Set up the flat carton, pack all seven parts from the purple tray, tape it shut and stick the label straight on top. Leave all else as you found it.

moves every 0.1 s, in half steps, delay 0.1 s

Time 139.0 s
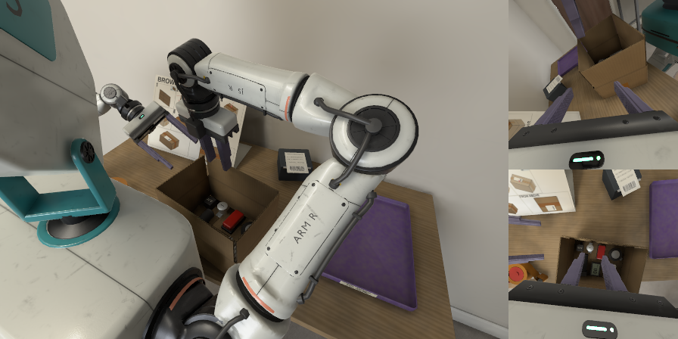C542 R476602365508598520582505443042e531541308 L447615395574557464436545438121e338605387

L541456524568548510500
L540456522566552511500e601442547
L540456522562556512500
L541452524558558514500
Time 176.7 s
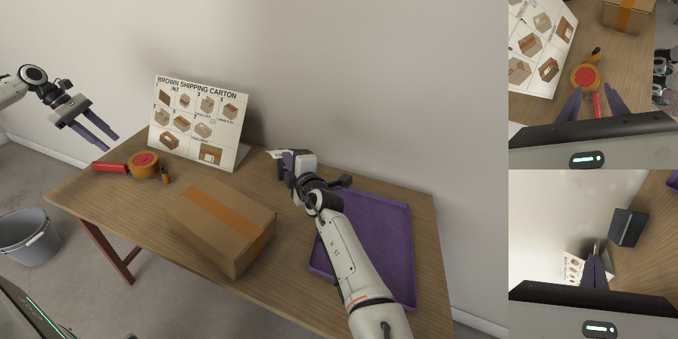C542 R515615384471529591509596473000e538592249 L376627416557582496494500400054e316584348

R412494408500452500500
R410496408501452502500
R412500408501454502500
R413500407503454501500
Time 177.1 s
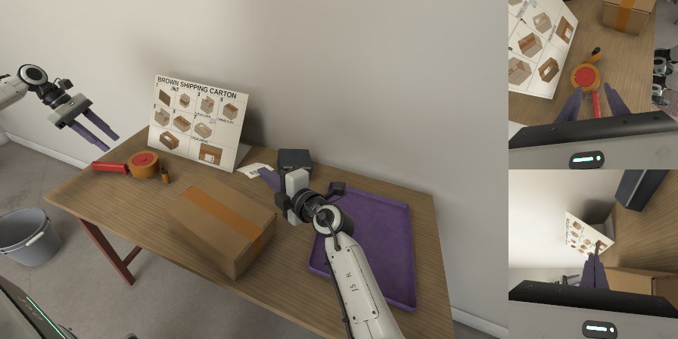C542 R499614367446529579516596476000e541601238 L376627416557582496494500400054e316584348

R415502406503454501500
R415506406502456504500
R416510408502464504500
R426512415501474502500
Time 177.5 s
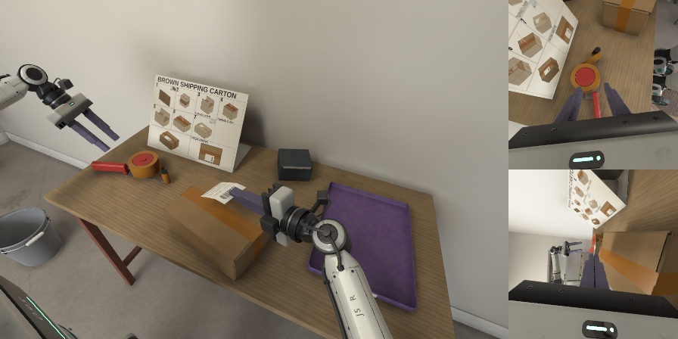C542 R479615344423526558521596484000e541605232 L376627416557582496494500400054e316584348

R453508446501484502500
hold
hold
R500500500
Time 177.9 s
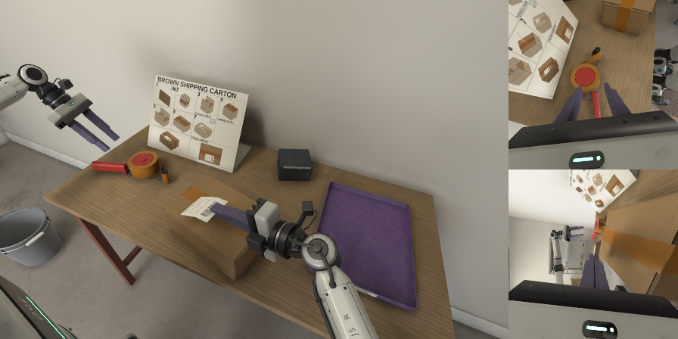C542 R475616340421526555521597485000e541606229 L376627416556582496494500400054e316584348

R500504500
R501522502500502500500
R504540505500504500500
R505544502500504500500
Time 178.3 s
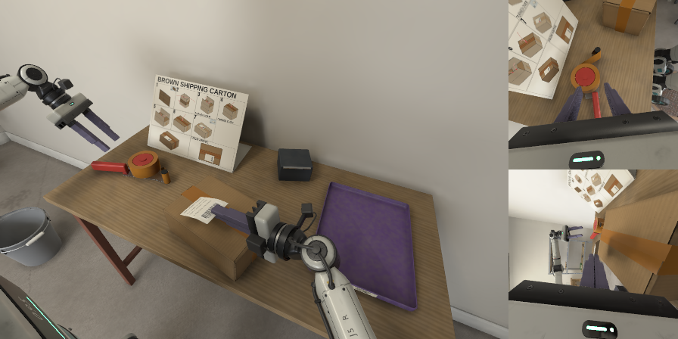C542 R475621340421526556521597485000e541608228 L376627416556582496494500400054e316584348

R504540500
R505534498
R505530498
R505526498
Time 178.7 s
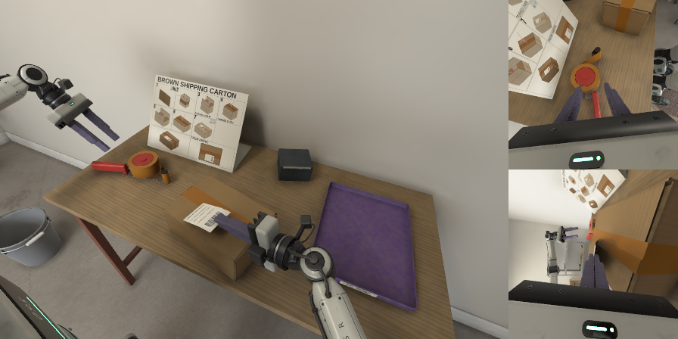C542 R476628340422525557521597485000e540611227 L376627416556582496494500400054e316584348

R505524496
R503514497
hold
hold
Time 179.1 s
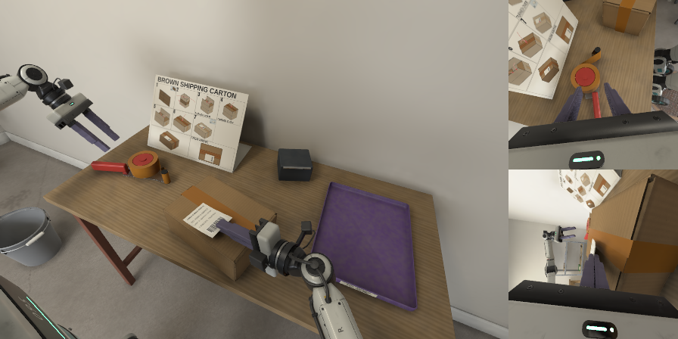C542 R477632339422525557521597485000e540613226 L376627416556582496494500400054e316584348

R500500500500502500514
hold
hold
hold
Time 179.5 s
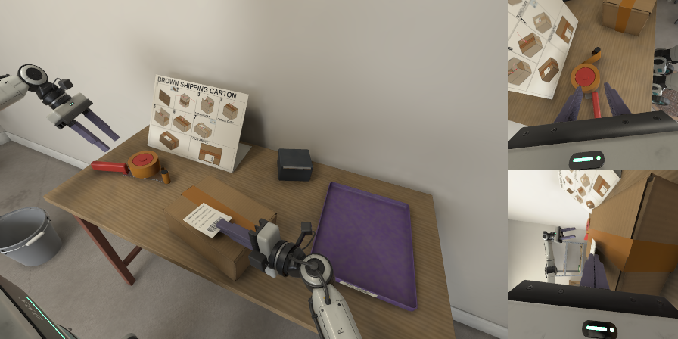C542 R477632339422525557520597485008e540613226 L376627416556582496494500400054e316584348

hold
hold
R504500498
R517498488
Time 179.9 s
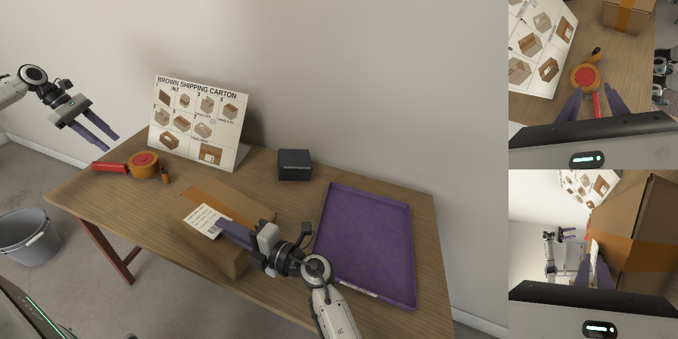C542 R477632339422525557520597485014e540613226 L376627416556582496494500400054e316584348

R535492476
R547468467
R540446467496498495540
R503454488480498474540
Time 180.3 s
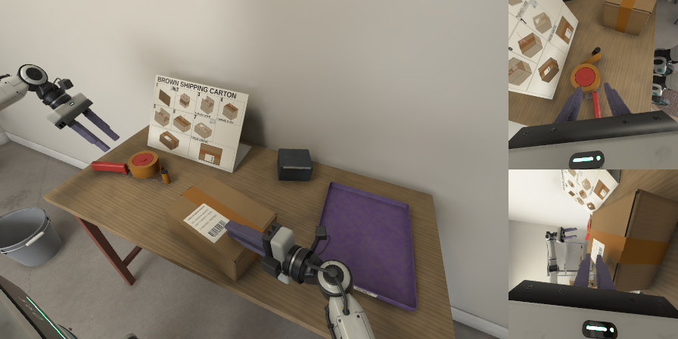C542 R486625333422527557522596484014e541608219 L376627416556582496494500400054e316584348

R465476511464498452540
R449498522453498438540e502404610 Le499500498
R453512523448500427540
R462514519447502425540
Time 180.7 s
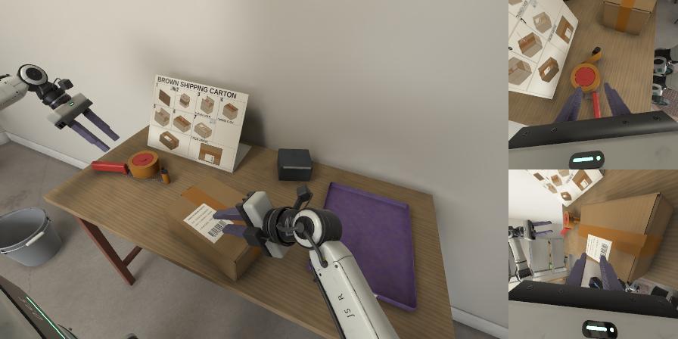C542 R476624337450579535565561454064e540589241 L376627416556583496494500400054e316584348

R464514518448502427538
R462518517451502432500
R457520517455500437500
R466516513469500455500
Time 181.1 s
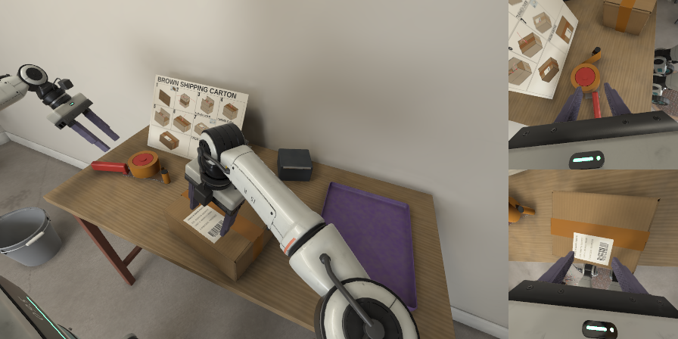C542 R469627340491599506581510442092e518568275 L376627416556583496494500400054e316584348

R483508505488500481500
hold
hold
hold
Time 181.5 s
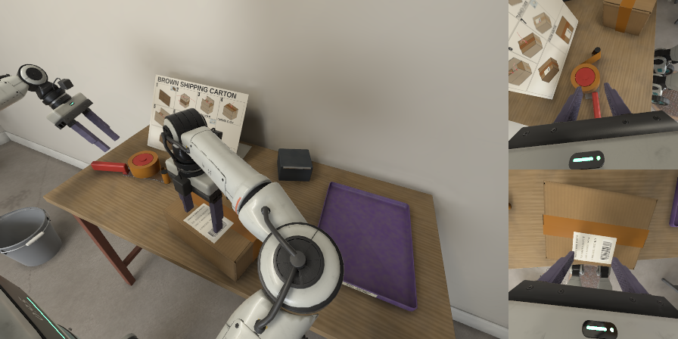C542 R467628340500600500581500441092e511566280 L376627416556582496494500400054e316584348

hold
R500500500500500500500
R498500501
hold
hold
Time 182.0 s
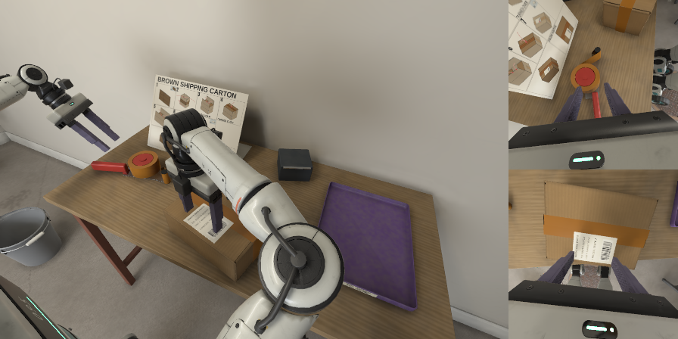C542 R466628341500600500581500441092e511567280 L376627416556582496494500400054e316584348

hold
R500526500
R499548498
R499546498
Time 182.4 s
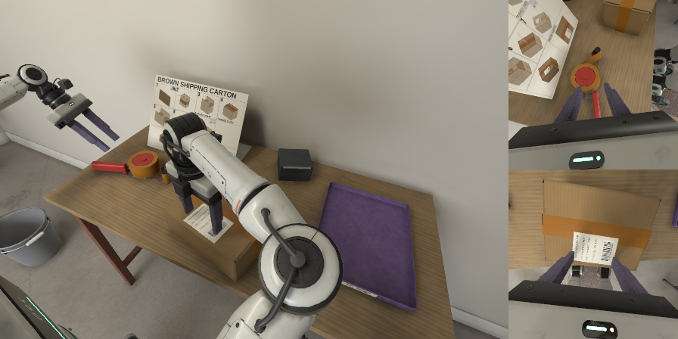C542 R466633340500600500581500441092e512569281 L376627416556582496494500400054e316584348

R500526500
R498512501
hold
R500510500500500500460
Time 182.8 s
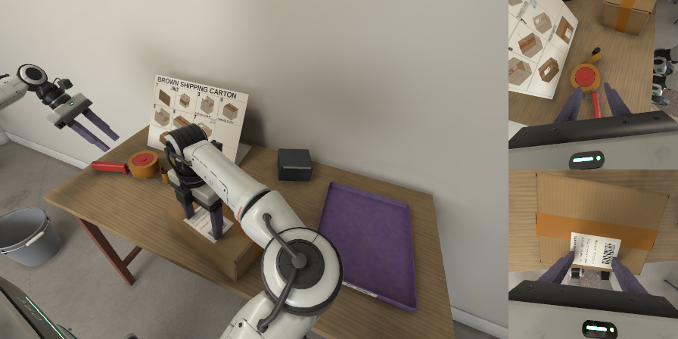C542 R466636341500600500581500441092e512570281 L376627416556582496494500400054e316584348

R500510500500500500460
R500510500500500500460
R498510501500500500460
R496510502500500500460
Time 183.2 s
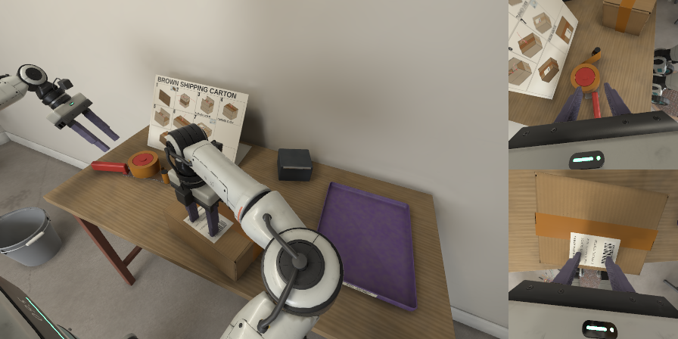C542 R466636341500600500581500441043e512570281 L376627416556582496494500400054e316584348

R498510501500500500464
hold
R500510500
R500500500
R500484500
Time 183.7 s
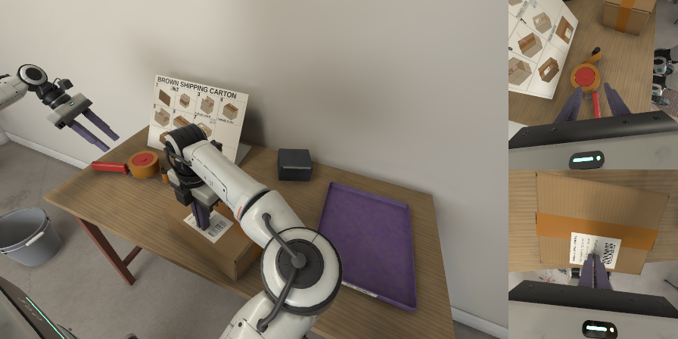C542 R466636340500600500581500441004e512570281 L376627416556582496494500400054e316584348

R502474505
R510480513
R514492518500500500540
R512500517500500500540
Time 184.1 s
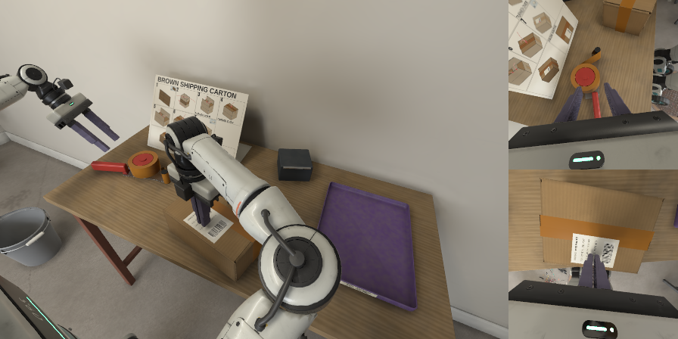C542 R468632342500600500581500441004e511569281 L376627416556582496494500400054e316584348

R507502512500500500540
R507502512500500500540
R507502512500500500540
R509502511500500500540
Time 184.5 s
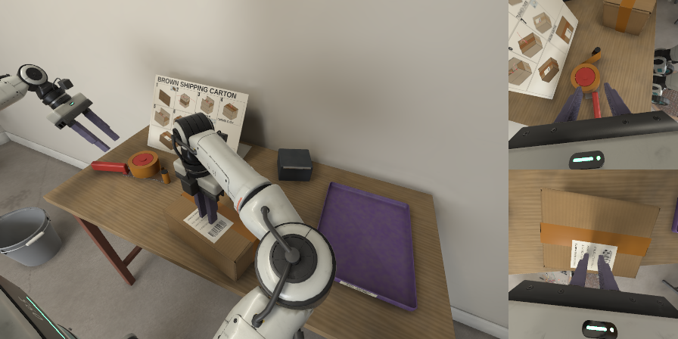C542 R470632345500600500581500441043e510569282 L376627416556582496494500400054e316584348

R508500509500500500540
R507500510500500500523
R506506508
R504514505
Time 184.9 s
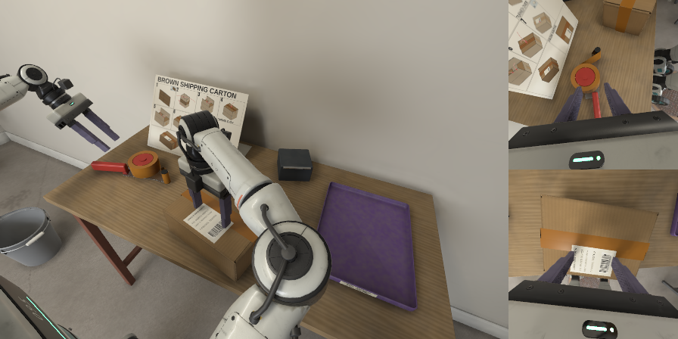C542 R471633348500600500581500441092e509570283 L376627416556582496494500400054e316584348

R501520502
R500520500
R500516500
hold
